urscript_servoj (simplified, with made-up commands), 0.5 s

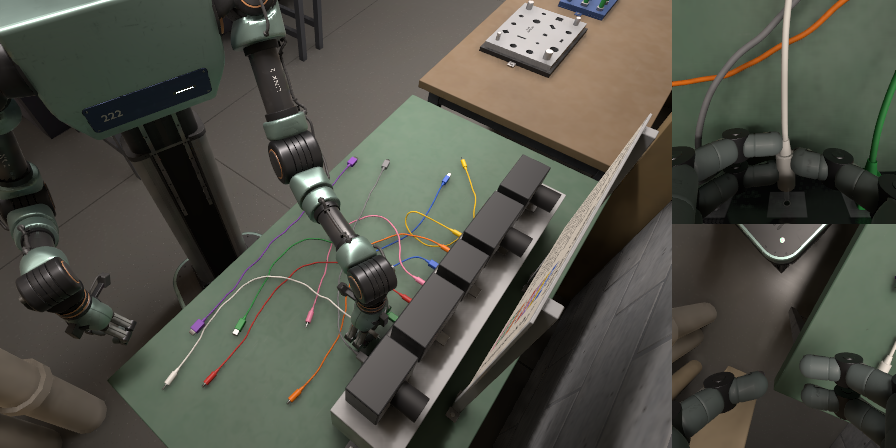R joints -14 15 125 16 -110 -41, 331 -280 87, 0 0 -100, 64 76 0, 21, tips 0 -20 130, 12 18 130, -12 19 131. L joints 31 -4 60 -3 -87 -73, 591 199 27, 5 -1 -100, -26 96 -2, 5, tips 0 13 128, 12 -9 130, -12 -10 131. Torso joints 798. Base. Camera 860 -30 954, -50 28 -82, 51 86 -2
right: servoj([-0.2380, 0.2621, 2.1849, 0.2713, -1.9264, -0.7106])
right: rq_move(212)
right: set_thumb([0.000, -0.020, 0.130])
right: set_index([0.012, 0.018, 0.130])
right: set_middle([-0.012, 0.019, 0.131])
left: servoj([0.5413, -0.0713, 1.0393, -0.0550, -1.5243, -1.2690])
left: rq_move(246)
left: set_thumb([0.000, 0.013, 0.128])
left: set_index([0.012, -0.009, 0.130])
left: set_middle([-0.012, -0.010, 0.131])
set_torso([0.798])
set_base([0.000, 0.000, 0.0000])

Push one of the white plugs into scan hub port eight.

right: servoj([-0.2337, 0.2583, 2.1804, 0.2676, -1.9285, -0.7139])
right: set_index([0.012, 0.019, 0.130])
left: servoj([0.6239, -0.0536, 0.9084, -0.0367, -1.4761, -1.2723])
left: rq_move(255)
left: set_thumb([0.000, 0.000, 0.120])
left: set_index([0.012, 0.001, 0.123])
left: set_middle([-0.012, 0.003, 0.123])
set_base([0.000, 0.000, 0.0002])
